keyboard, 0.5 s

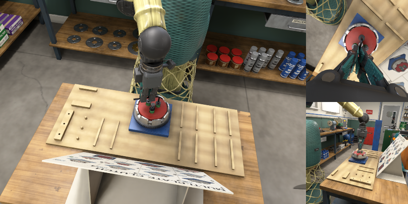R 27 603 510, -3 100 4, 21 5 -98, 4. Camera 752, 6 78 63, 100 -8 0

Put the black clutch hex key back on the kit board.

> w5 e7 x4
